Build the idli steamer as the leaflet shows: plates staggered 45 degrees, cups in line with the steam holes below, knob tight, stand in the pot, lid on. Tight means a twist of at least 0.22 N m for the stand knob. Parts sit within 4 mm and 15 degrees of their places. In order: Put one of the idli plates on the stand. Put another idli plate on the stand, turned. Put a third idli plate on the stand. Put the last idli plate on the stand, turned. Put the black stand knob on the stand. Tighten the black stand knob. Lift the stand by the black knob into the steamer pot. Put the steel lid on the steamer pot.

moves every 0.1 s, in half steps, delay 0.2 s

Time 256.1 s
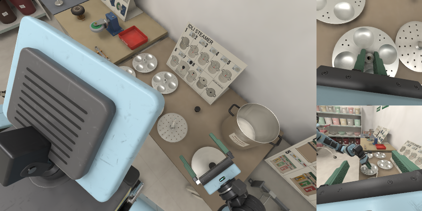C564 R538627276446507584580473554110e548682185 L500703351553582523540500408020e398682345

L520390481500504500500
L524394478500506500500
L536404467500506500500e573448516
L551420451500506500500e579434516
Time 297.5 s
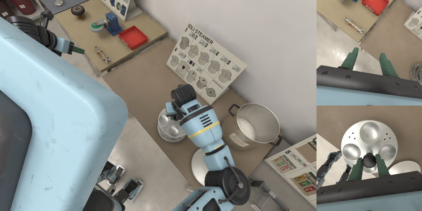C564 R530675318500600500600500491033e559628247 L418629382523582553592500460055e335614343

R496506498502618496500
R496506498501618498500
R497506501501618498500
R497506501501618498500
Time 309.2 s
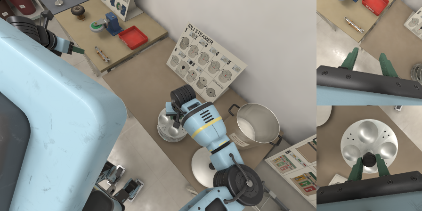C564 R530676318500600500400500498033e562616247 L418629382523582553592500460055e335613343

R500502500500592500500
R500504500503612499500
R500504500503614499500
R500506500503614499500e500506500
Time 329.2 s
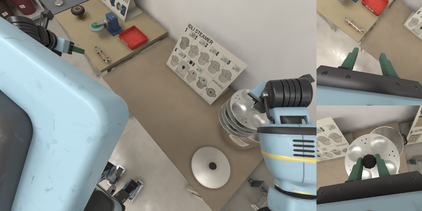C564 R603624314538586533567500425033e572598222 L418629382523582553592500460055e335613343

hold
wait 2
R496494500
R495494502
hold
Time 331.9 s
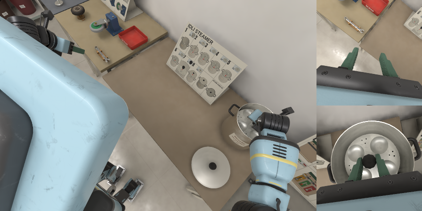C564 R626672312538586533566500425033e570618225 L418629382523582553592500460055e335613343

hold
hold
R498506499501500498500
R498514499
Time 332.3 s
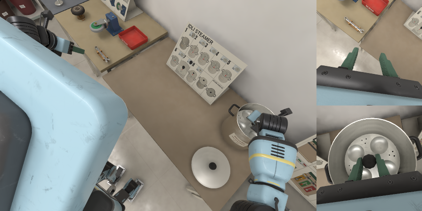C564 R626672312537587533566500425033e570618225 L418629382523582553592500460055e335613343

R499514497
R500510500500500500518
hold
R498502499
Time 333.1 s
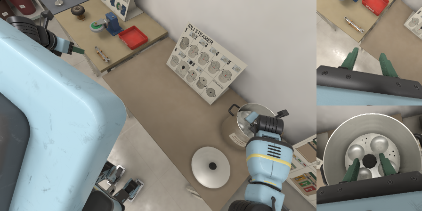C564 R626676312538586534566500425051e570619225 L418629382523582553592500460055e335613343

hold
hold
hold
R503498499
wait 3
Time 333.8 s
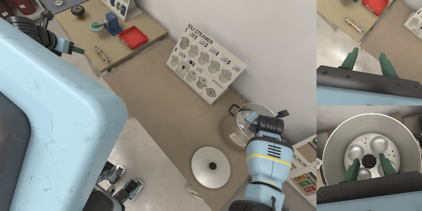C564 R626676312538586533566500425051e570619225 L418629382523582553592500460055e335613343

R490476493500500500503
R479452483500500500506
R466436470e514466444
R451436458500502500503
R441456444501504498500
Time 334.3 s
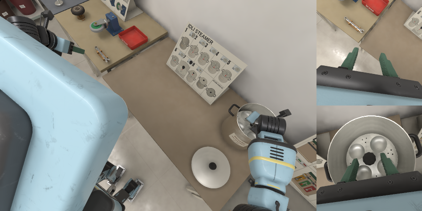C564 R623669309538586534566500425057e572615218 L418629382523582553592500460055e335613343

R431484435503504499503
R428506429503504499500
R428518429501506498500
R430534434501506498500
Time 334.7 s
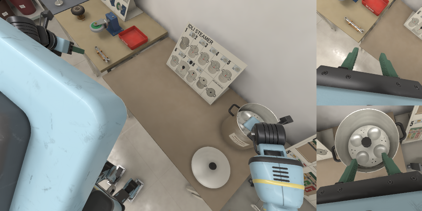C564 R610661296540585534565500424063e573612199 L418629382523582553592500460055e335613343

R434548439503506499500
R442562445503504499500
R448572448502504496500
R450578451
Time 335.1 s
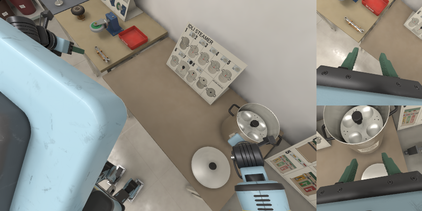C564 R595669282544583534561500421063e570613185 L418629382523582553592500460055e335613343

R453580455501504498500
R455580456501504498500
R456576458501502498500
R466560465
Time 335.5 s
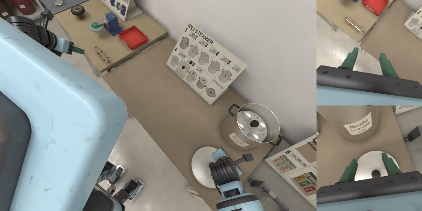C564 R585686271546582533559500419063e568616180 L418629382523582553592500460055e335613343

R477542475
R486522487
R495508496500500500500
hold
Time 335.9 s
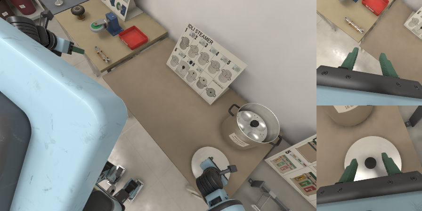C564 R578697264547582533558500419063e567618178 L418629382523582553592500460055e335613343

hold
R498516504500500500494e504504515
R496532507500500500486
R500538509
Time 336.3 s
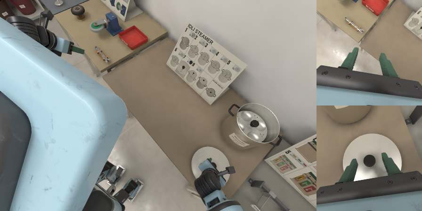C564 R578699264547582533558500419062e567618179 L418629382523582553592500460055e335613343

R505534504
R505518503
hold
R500500500
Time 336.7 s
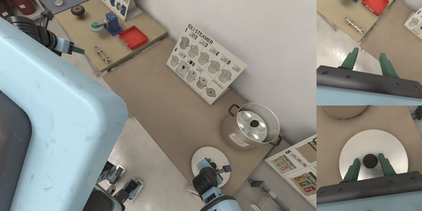C564 R578706266547582533558500419049e568621182 L418629382523582553592500460055e335613343

R500500500500500500478
R500500500
hold
hold
hold
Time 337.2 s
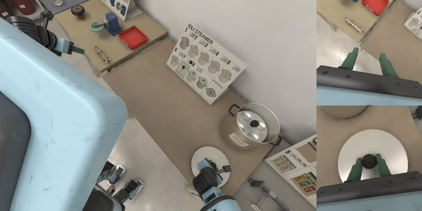C564 R578706266547582533558500419035e568622182 L418629382523582553592500460055e335613343

hold
R500474500
R500446500
R501420503
R503406504
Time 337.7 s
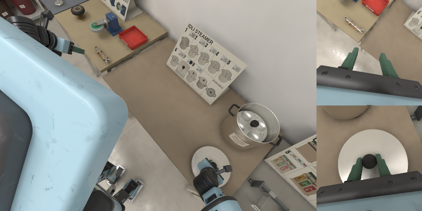C564 R578700266547582533558500419035e568619180 L418629382523582553592500460055e335613343

R503398504
R505398504500502500500
R504398506
R507398508
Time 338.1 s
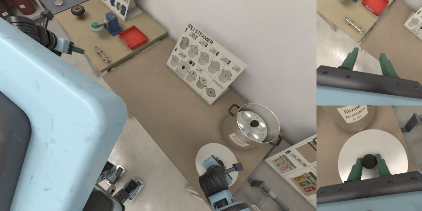C564 R579679266547582533558500418035e567612175 L418629382523582553592500460055e335613343

R516404517502500501500
R530412530
R548434548e516496539
R563458562e521502557
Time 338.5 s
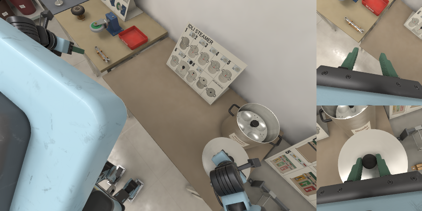C564 R583658270547582533558500418035e567608175 L418629382523582553592500460055e335613343

R570480570500500500500e521508566
R570496570
R572502571
R572504571
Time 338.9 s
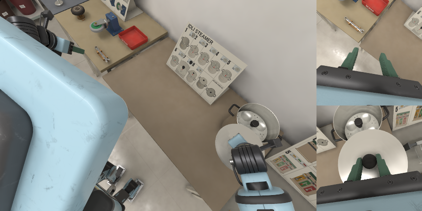C564 R597653285546582533558500418035e571609189 L418629382523582553592500460055e335613343

R572502571
R568502567
R554502553
R538500536
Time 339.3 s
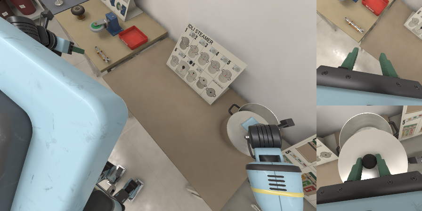C564 R612654300546582533558500418035e573612206 L418629382523582553592500460055e335613343

R520500519
hold
hold
R501500498
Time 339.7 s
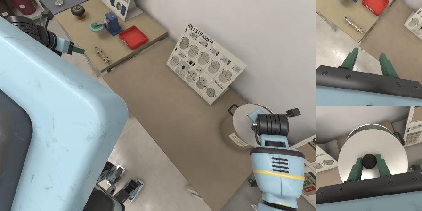C564 R617654306547582533558500418035e573613213 L418629382523582553592500460055e335613343

R504502502
R517504511
R532508520e498496530
R538510523
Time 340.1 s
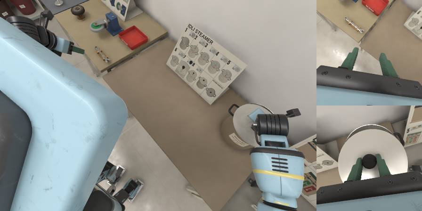C564 R619654307547582533558500418035e573613214 L418629382523582553592500460055e335613343

R534514521
R520518514
R507520504
R501518498
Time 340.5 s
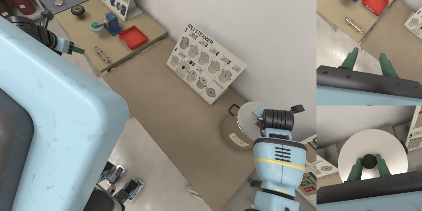C564 R626658311546582533558500418035e572613221 L418629382523582553592500460055e335614343

R500514500500500500527
hold
R498504499
hold
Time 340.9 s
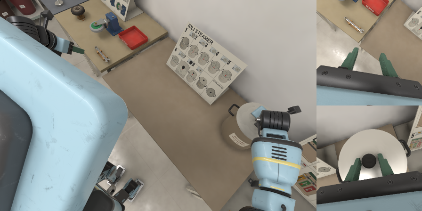C564 R626661311547582533558500418058e571614221 L418629382523582553592500460055e335614343

hold
hold
R485476490
R469452478500500500507
R451436465
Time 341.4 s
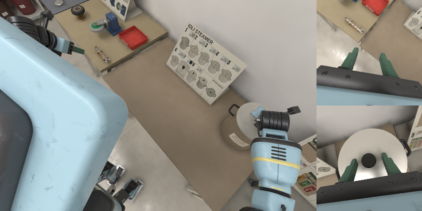C564 R625661311547582533558500418062e572614220 L418629382523582553592500460055e335614343

R435436455500500500520
R424446447
R420460445499500502508
R432472453
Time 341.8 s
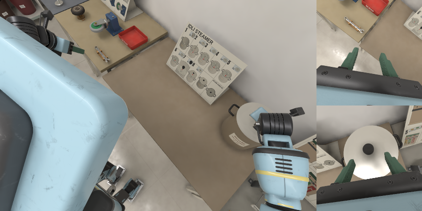C564 R614647302547582534558500418083e573609206 L418629382523582553592500460055e335614343

R450480466
R473492482
hold
hold
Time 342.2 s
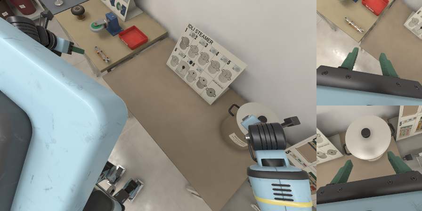C564 R601642293547582533558500418091e573608198 L418629382523582553592500460055e335614343

hold
hold
hold
hold
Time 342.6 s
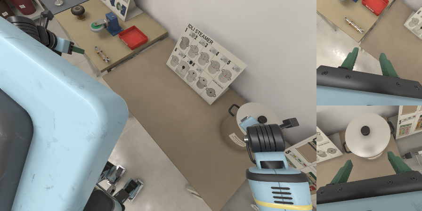C564 R601642293547582533558500418091e573608198 L418629382523582553592500460055e335614343

hold
hold
hold
hold
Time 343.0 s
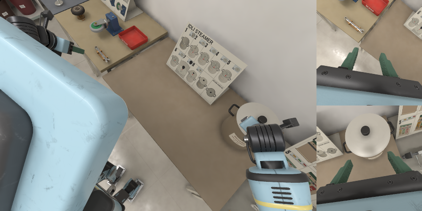C564 R601642293547582533558500418091e573608198 L418629382523582553592500460055e335614343

hold
hold
hold
hold
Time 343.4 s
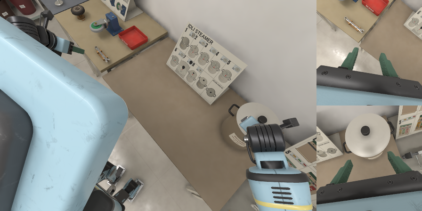C564 R601642293547582533558500418091e573608198 L418629382523582553592500460055e335614343

done
